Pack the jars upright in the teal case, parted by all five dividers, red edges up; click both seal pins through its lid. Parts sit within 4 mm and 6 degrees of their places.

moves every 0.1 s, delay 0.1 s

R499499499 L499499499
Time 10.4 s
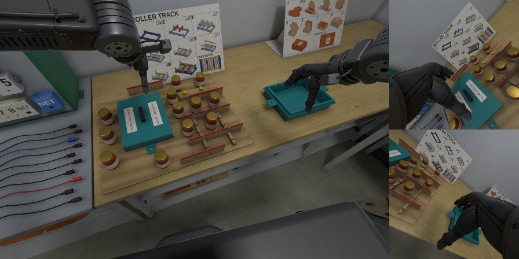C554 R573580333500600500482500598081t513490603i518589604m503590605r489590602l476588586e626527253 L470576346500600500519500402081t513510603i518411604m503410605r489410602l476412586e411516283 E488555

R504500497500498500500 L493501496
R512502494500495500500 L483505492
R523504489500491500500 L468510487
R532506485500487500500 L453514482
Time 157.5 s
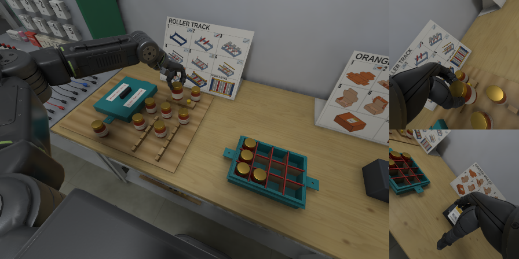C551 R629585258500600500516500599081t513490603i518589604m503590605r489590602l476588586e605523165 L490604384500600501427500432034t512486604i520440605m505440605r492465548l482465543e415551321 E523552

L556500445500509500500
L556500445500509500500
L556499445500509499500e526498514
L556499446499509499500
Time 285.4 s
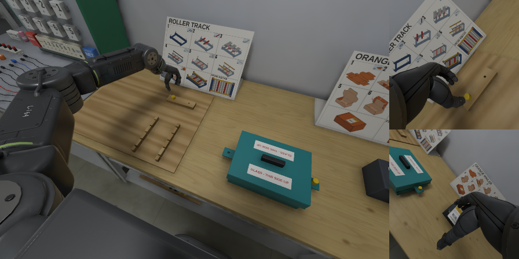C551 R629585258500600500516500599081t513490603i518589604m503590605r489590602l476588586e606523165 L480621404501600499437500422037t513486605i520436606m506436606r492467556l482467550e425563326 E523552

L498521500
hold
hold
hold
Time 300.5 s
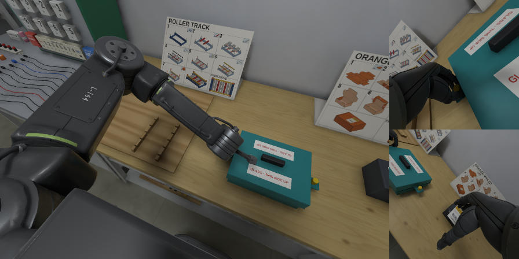C551 R629585258500600500516500599081t513490603i518589604m503590605r489590602l476588586e605523166 L534630328500600500459500409011t512472604i520448605m505450605r492466553l483467548e462552333 E523552

Lm500504499r500500498
Lr500500498l500500498
Lt501490497r500500498l500500498
Lr500500498
Lt501491498r500500498l500500498
Lt501493498i499504499m500502499r500499498l500499499
Lt501494499i500503499r500499499
Lt501495499m500501500r500498500
Lt501496499r500499501l500500501
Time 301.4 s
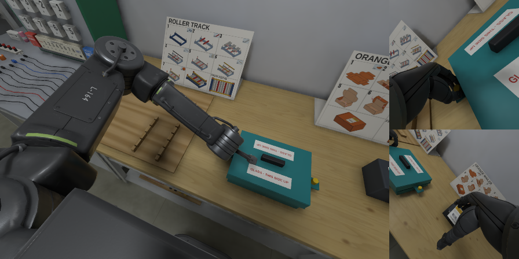C551 R629585258500600500516500599081t513490603i518589604m503590605r489590602l476588586e605523166 L534630328500600500459500409012t512473605i520448605m505449605r492465549l482466544e462552333 E523552

L499498499i499502499r500500502l500500502
L499497499t501496499
L499495499t501497499m500501499r500501502l500500502
L499495500r500500502
L499495500
Li500502500l500500501
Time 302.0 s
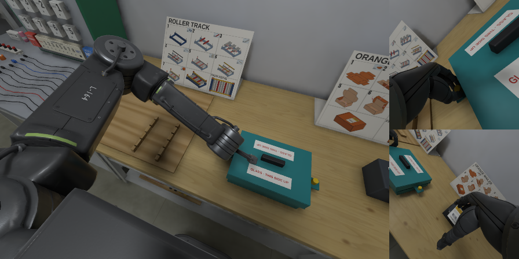C551 R629585258500600500516500599081t513490603i518589604m503590605r489590602l476588586e605523165 L534629328500600500459500409012t513473605i520448605m505449605r492466551l482466547e462551333 E523552

Lr500500501
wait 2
Lt500498499m500500501
L499499499500501499500t500499500i500501500m500500501
Lt500501500i500499500m500499500
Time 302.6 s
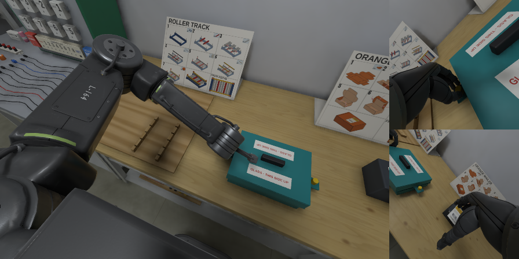C551 R629585258500600500516500599081t513490603i518589604m503590605r489590602l476588586e605523166 L534629328500600500459500409012t513473604i520448606m505449605r492466553l482466547e461551333 E523552

L499497499i500498500m500498499
L499489499t500502500i500497500m500497499
L499477500500501500500t500503500i500497500m500497500
L498461500500504500500t500508500i500493500m500492501r500500501l500500501e491472499
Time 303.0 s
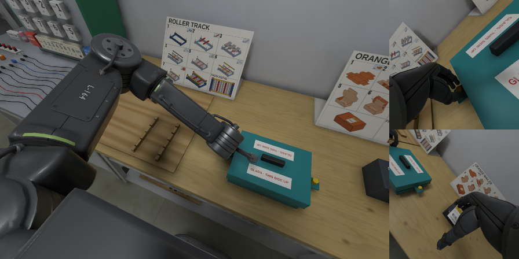C551 R629585258500600500516500599081t513490603i518589604m503590605r489590602l476588586e605523166 L534627328500600500458500409016t513475604i520446606m505447605r492466553l482466547e461551333 E523552

L498449500500509500500t500513500i500488500m500487501r500500502
L499445499500515500500t500515500i500485500m500484500l500500501
L499447499500520500500r500501502l501501502
L499453499500524500500
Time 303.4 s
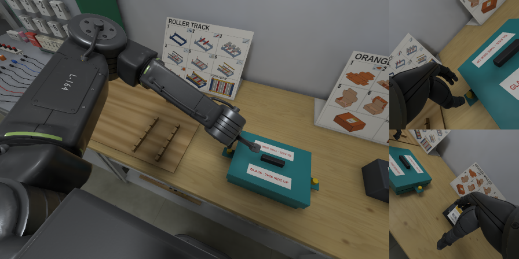C551 R629585258500600500516500599081t513490603i518589604m503590605r489590602l476588586e605523166 L534613328500600500450500413042t513488605i520433606m505433605r492466554l482466549e457542333 E523552

L498458499500525500500
L498464499500523500500e477475492
L499469499500521500500e480480493
L499476500500516500500e485485494
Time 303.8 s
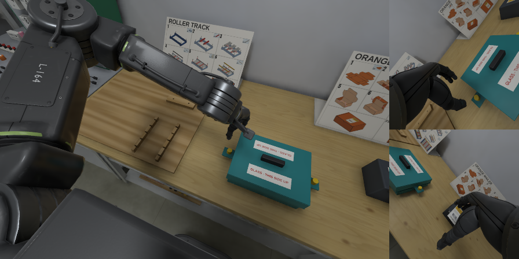C551 R629585258500600500516500599081t513490603i518589604m503590605r489590602l476588586e605523166 L534601328500600500430500429050t512492605i520429606m505429605r492467556l482467550e449534331 E523552

L499482500500512500500e488491496
Le494493497
L499494500500504500500
L499498499
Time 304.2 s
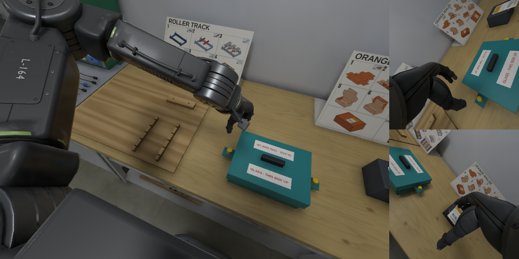C551 R629585258500600500516500599081t513490603i518589604m503590605r489590602l476588586e605523166 L534595328500600500421500438050t512492605i520429606m505429605r492467556l482467550e445529329 E523552

L499499499
hold
hold
hold
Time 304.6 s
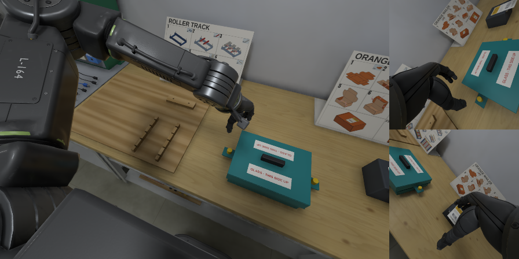C551 R629585258500600500516500599081t513490603i518589604m503590605r489590602l476588586e605523166 L534595328500600500421500439050t512492605i520429606m505429605r492467556l482467550e444529329 E523552

hold
hold
hold
hold
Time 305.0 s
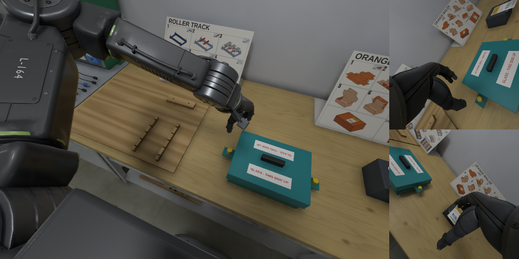C551 R629585258500600500516500599081t513490603i518589604m503590605r489590602l476588586e605523166 L534595328500600500421500439050t512492605i520429606m505429605r492467556l482467550e444529329 E523552

done
